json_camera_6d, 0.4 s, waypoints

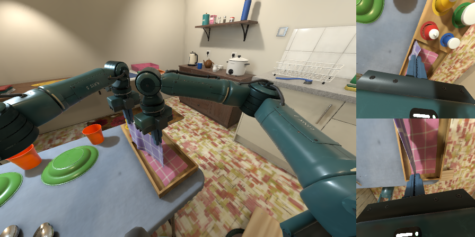R -72 79 420, 1 84 55, 70 -40 60, 2. L -214 9 526, -1 84 55, 69 -39 61, 2. Base. Camera 471, 0 -84 -55
{"right": {"position": [-0.072, 0.079, 0.420], "rotation": [-0.715, -0.380, 0.587, 0.699, -0.396, 0.596], "gripper": 0.002}, "left": {"position": [-0.214, 0.009, 0.526], "rotation": [-0.721, -0.388, 0.575, 0.693, -0.386, 0.608], "gripper": 0.002}, "base": [0.000, 0.000, 0.000]}

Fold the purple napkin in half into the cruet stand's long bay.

{"right": {"position": [-0.072, 0.079, 0.420], "rotation": [-0.709, -0.383, 0.592, 0.705, -0.395, 0.589], "gripper": 0.000}, "left": {"position": [-0.214, 0.009, 0.526], "rotation": [-0.721, -0.388, 0.574, 0.693, -0.386, 0.609], "gripper": 0.000}, "base": [0.003, -0.008, -0.019]}
